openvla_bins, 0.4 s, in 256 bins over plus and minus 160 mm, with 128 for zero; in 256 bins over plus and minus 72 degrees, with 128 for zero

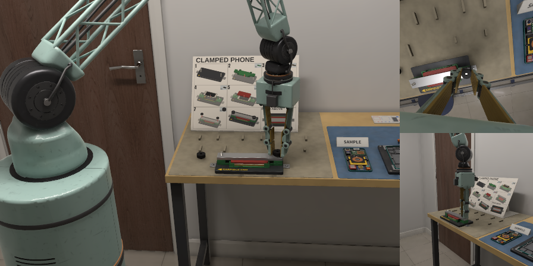R 257 50 1585, 6 90 42, 88 15 -45, 30. Base. Camera 801, -6 -90 -42

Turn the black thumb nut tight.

128 128 128 128 128 128 64 128 128 128
